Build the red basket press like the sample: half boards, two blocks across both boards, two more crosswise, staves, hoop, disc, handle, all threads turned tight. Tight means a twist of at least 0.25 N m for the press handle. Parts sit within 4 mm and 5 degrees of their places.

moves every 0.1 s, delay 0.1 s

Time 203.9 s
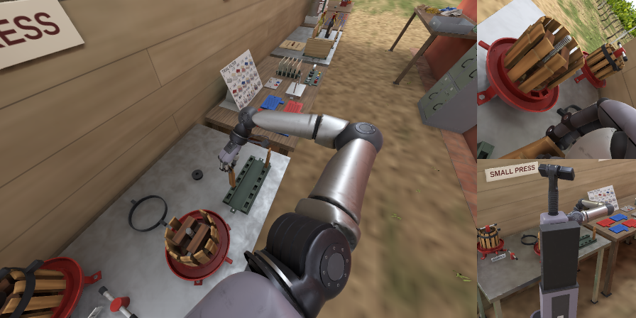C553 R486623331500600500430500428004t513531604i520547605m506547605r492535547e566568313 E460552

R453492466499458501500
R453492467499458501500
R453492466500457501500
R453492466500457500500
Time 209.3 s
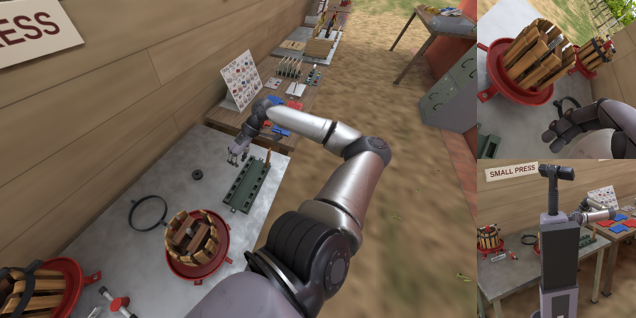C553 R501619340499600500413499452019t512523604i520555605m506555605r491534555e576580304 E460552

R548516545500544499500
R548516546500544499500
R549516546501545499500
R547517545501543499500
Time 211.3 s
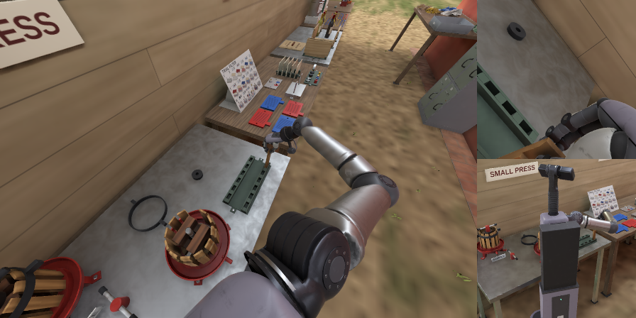C553 R532641370500600500411500546004t512531604i520547605m505547605r491534553e581592293 E460552

R499486499m500495498r500500498
R497472498500499500500r500500498
R488464490500491500500
R476463479500481500500r500501498
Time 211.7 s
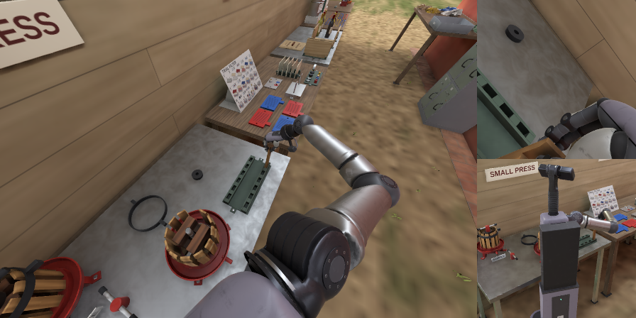C553 R531636369500600500411500545004t512531604i520546606m505547605r491534550e581591293 E460552

R462472467500470500500
R453481460500463500500e494493512
R448488455499458500500r500501498
R446490453499457500500
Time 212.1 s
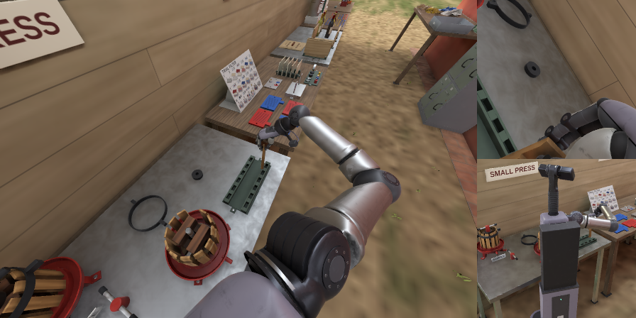C553 R521627360500600500401500517004t512531604i520546606m505548605r491535548e580589295 E460552

R446491453499456501500
R446491453499457501500
R446491453499457501500
R446491453499457500500
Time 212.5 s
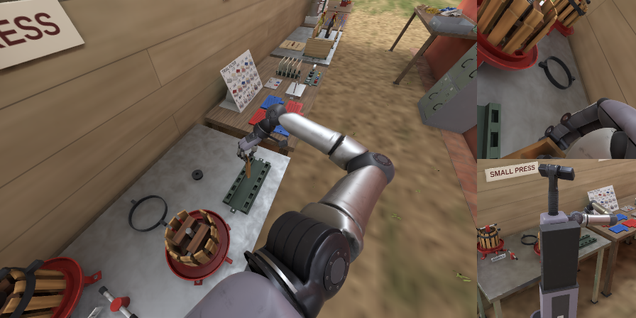C553 R502624344500600500406500465004t512531604i520546606m505548605r491536547e576580304 E460552

R446491453500457501500
R446491453499457501500
R445491452499457501500e433460530
R445491453499456501500e427468525
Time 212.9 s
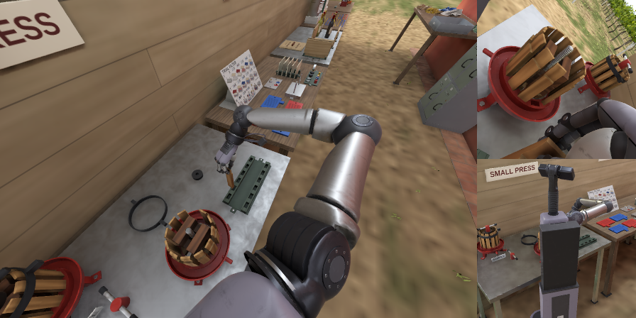C553 R484621328500600499437499422004t512531604i520546606m505548605r491536547e560561316 E460552

R446491452500457501500e424477519
R449493452500459501500
R460498453499469501500
R474505455499479500500
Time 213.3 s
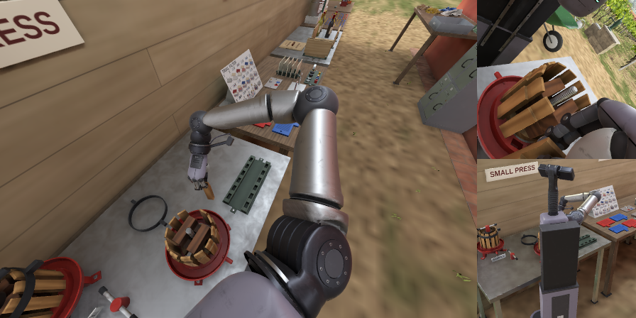C553 R463618309500600499490499400004t512531604i520546606m505548605r491536547e529550324 E460552

R488510461500489500500
R497511468
R500507480500499501500
R501504490
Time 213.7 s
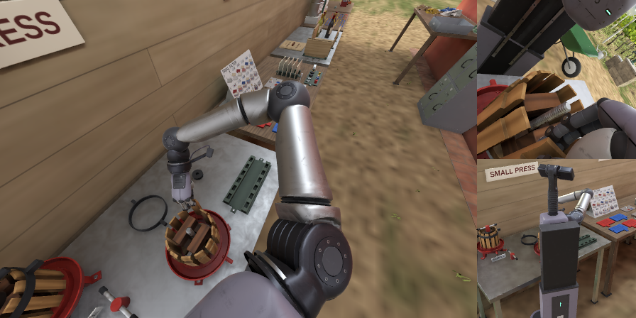C553 R459620297501600499504499400004t512531604i520546606m505548605r491536547e522549324 E460552

hold
hold
R499499499
hold
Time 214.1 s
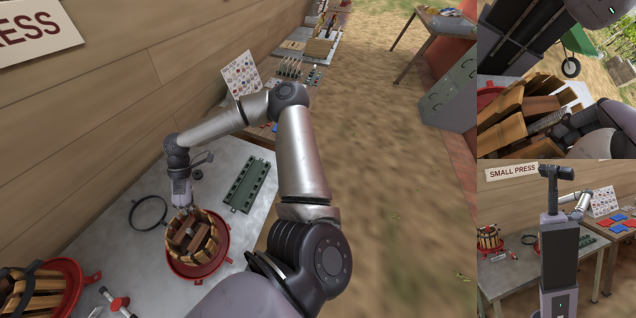C553 R459622295500600498504498400004t512531604i520546606m505548605r491536547e522550324 E460552

hold
hold
R499499498
Rt502510497i498493497r500501500
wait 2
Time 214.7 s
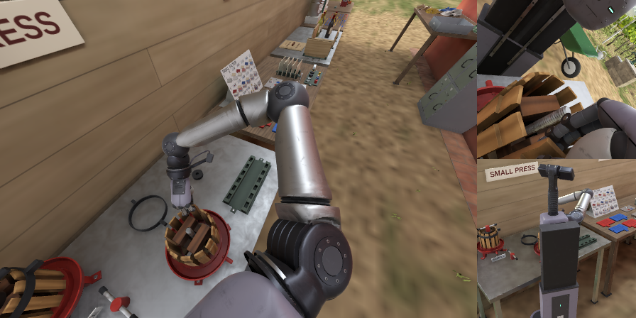C553 R459621295500600498504498400004t512531604i520546605m505547605r491536547e522550324 E460552

R499499499500501500500
R500499497500505500500
R500500495500509500500
R500501495500508500500
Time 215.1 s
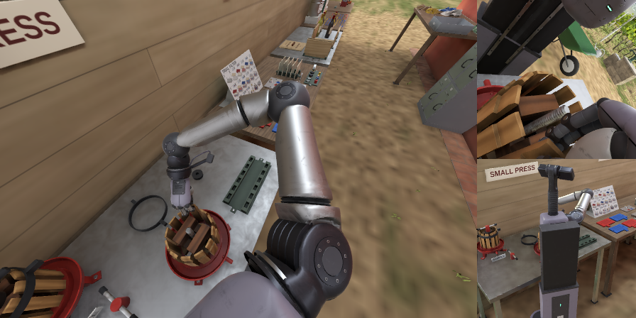C553 R459621294500600498501498400004t512530604i520546605m505547605r491537547e523549324 E460552

R500503497
R500505498
R500506499
R499506499
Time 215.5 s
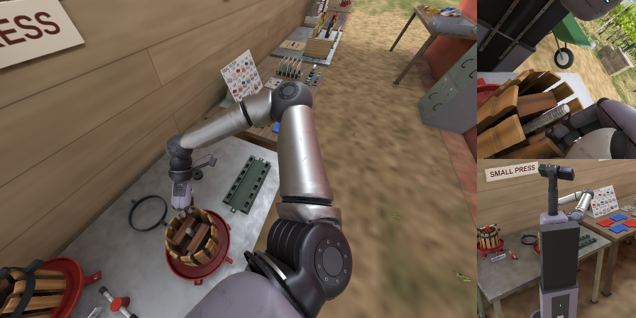C553 R459623294500600498495498400004t512530604i520546605m505547605r491537547e524550324 E460552

R499506500
R500499499
R500498498
Ri499495498
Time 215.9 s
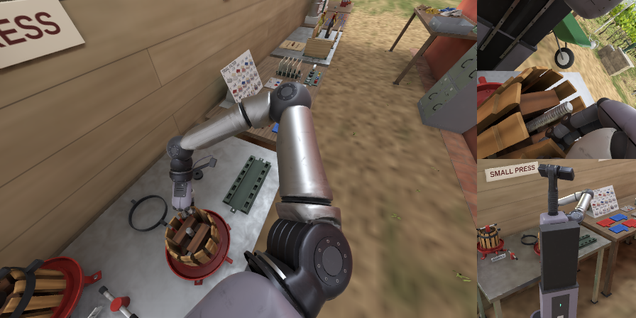C553 R459624294500600498495498400004t512530604i520545605m505547605r491537547e524550324 E460552

hold
hold
hold
R500498499
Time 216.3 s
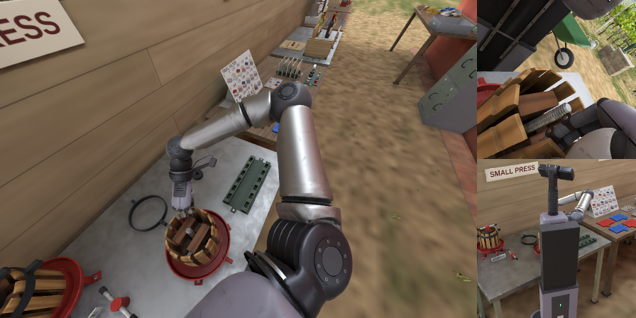C553 R459623293500600498496498400004t512530604i520546605m505547605r491537547e524550324 E460552

R500495499
R500493499
R499494499
hold
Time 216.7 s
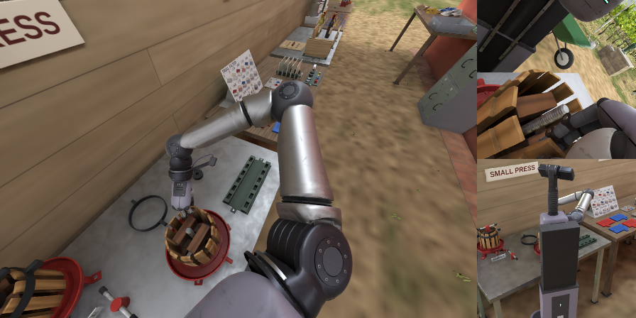C553 R459622294500600498496498400004t512530604i520546605m505547605r491537547e524549324 E460552

hold
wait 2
R499500499
R498501500
R498502500
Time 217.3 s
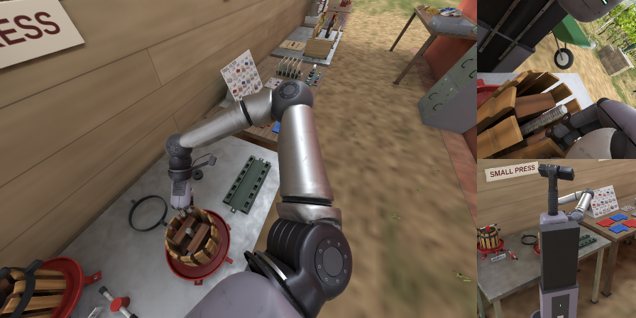C553 R459622294500600498496498400004t512530604i520546605m505547605r491537547e524549324 E460552

R499503500
R499505499
R500506499
R500506499
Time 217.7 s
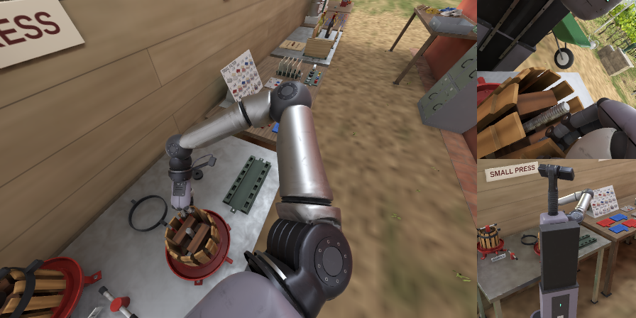C553 R458623294500600498496498400004t512530604i520546605m505547605r491537547e523550324 E460552

R500506499
R500506499
R501506499
R501506499
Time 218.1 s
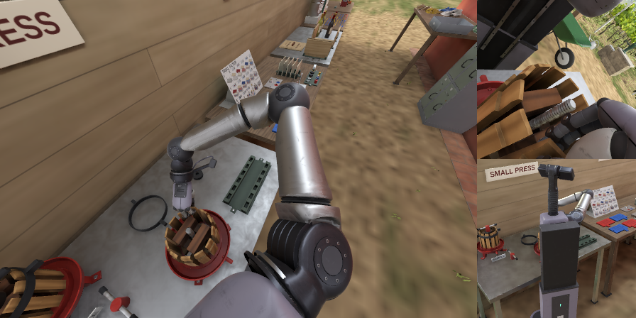C553 R459626294500600498496498400004t512530604i520546605m505547605r491537547e523551324 E460552

R501506499
R500506500
hold
hold
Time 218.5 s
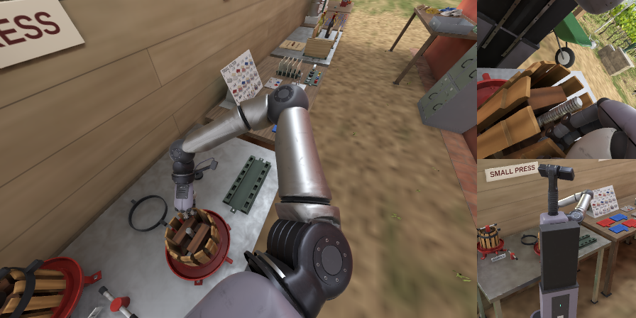C553 R459628294500600498496498400004t512530604i520546605m505547605r491537547e523552325 E460552

hold
R500500498t501510497i499496499
Rt500505498i500498499m500498499
Rt500499500i500500499m500501500
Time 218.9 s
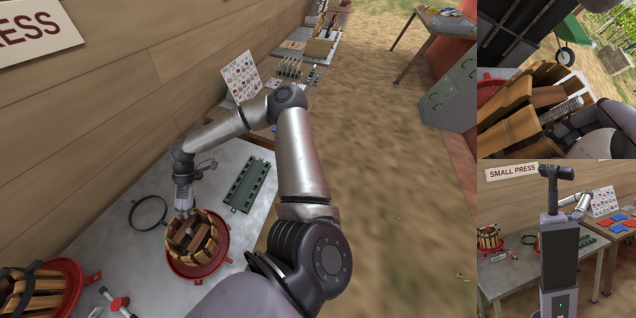C553 R459628294500600498496498400004t512530604i520546605m505547605r491537547e523552325 E460552

R500500499t500498500i500502500m500502500
Rt500497500i500503500m500503500
R499497499t500496500i500504500m500504500
R499485499t500496500i500507500m500506500r500499503
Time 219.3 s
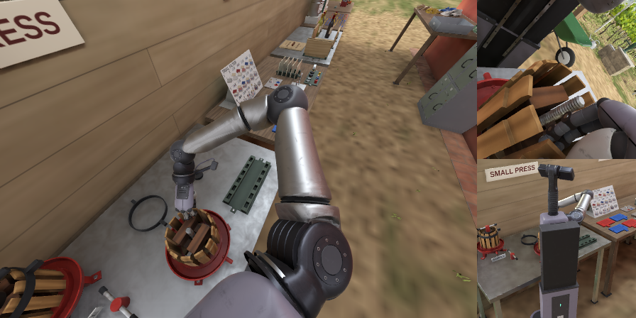C553 R459628294500600498496498400009t512527604i520548605m505550605r491537547e523552325 E460552

R499471499t501497500r500499504
R500462498r500499504
R500463498r500499504
R500475498r500499504
